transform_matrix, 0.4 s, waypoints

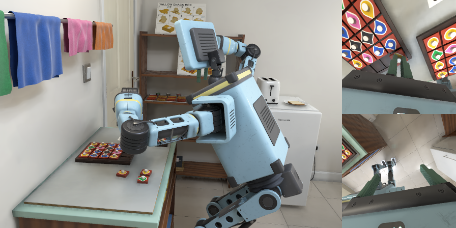R 311 -300 1133, 0 0 -100, 0 -100 0, 110. L 427 298 917, 0 0 -100, -37 -93 0, 10. Base. Camera -266 1342 1392, 41 -87 -27, -90 -43 3
right matrix: 1.000 0.000 0.001 0.311 0.000 -1.000 0.000 -0.300 0.001 0.000 -1.000 1.133; gripper: 0.110
left matrix: 0.928 -0.371 0.000 0.427 -0.371 -0.928 0.003 0.298 -0.001 -0.003 -1.000 0.917; gripper: 0.010
base: 0.000 0.000 0.000

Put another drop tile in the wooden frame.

right matrix: 1.000 0.001 0.001 0.311 0.001 -1.000 0.000 -0.300 0.001 0.000 -1.000 1.133
left matrix: 0.925 -0.380 0.000 0.427 -0.380 -0.925 0.003 0.298 -0.001 -0.003 -1.000 0.907; gripper: 0.000
